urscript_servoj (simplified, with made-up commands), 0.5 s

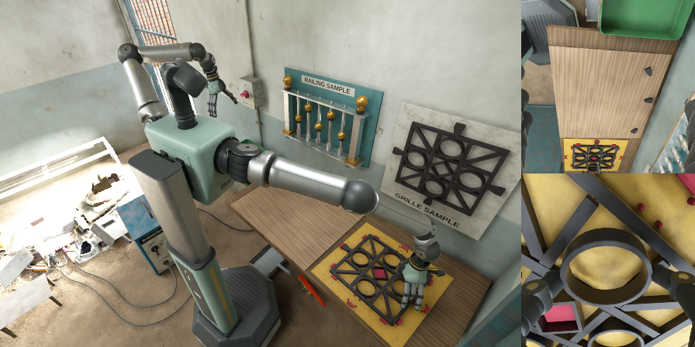R joints 74 79 -129 49 -47 32 -139, 272 -771 46, -5 6 -100, -86 -52 1, 70, tips 0 -46 145, 23 78 145, 0 42 147, -23 78 145. L joints -18 135 40 119 -63 45 -34, 444 244 488, 5 -17 -98, 98 -17 8, 126, tips 0 76 145, 23 -74 147, 0 -74 147, -23 -74 147. Torso joints 840. Base. Camera -403 -732 1058, 57 53 -63, 61 -78 -10
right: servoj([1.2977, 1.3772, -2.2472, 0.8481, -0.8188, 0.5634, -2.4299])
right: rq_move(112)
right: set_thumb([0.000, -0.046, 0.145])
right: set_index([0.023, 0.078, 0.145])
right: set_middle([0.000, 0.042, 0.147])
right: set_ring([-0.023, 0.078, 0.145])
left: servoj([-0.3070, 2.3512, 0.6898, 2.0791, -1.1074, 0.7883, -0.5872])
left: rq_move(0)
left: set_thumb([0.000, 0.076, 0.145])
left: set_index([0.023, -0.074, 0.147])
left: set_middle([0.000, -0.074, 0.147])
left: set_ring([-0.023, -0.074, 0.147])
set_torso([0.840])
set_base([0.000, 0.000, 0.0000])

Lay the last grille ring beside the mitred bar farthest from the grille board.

right: servoj([1.2408, 1.3461, -2.2496, 0.8069, -0.7748, 0.6170, -2.4037])
right: rq_move(142)
right: set_thumb([0.000, -0.034, 0.145])
right: set_middle([0.000, 0.023, 0.144])
left: servoj([-0.3079, 2.3517, 0.6895, 2.0781, -1.1071, 0.7882, -0.5877])
set_base([0.000, 0.000, 0.0001])
